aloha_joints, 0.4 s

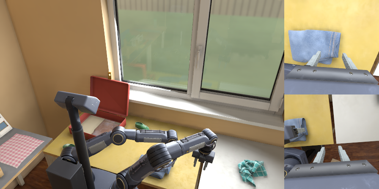R joints -65 -14 -99 84 -26 85 -36, 279 -542 203, 0 10 -100, 1 -100 -10, 44. L joints -61 85 10 28 -21 93 68, 342 -329 79, 0 11 -99, 1 -99 -11, 72. Torso joints 418. Base. Camera -674 -630 1245, 78 35 -52, 39 -92 -3
[-1.064, 1.476, 0.168, 0.481, -0.361, 1.617, 1.193, 0.65, -1.130, -0.249, -1.732, 1.468, -0.451, 1.482, -0.626, 0.40, 0.418, 0.000, 0.000, 0.000]

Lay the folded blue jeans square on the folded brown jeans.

[-1.076, 1.585, 0.148, 0.380, -0.373, 1.673, 1.181, 0.65, -1.129, -0.249, -1.731, 1.469, -0.450, 1.482, -0.626, 0.40, 0.418, 0.000, 0.000, 0.000]
